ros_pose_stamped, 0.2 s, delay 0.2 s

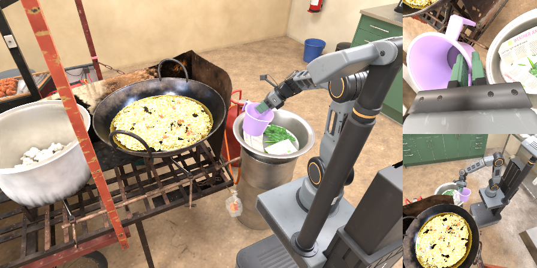R 467 13 368, 35 57 -74, 67 -70 -23, 11. Camera -340 658 1064, 70 -31 -64, -41 -91 -1
pose: {position: {x: 0.4665, y: 0.0134, z: 0.3679}, orientation: {x: -0.881, y: -0.311, z: -0.276, w: 0.226}}
gripper: {position: 0.0111}

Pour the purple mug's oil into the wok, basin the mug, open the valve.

pose: {position: {x: 0.4978, y: -0.0723, z: 0.2972}, orientation: {x: -0.932, y: -0.186, z: -0.258, w: 0.176}}
gripper: {position: 0.0010}
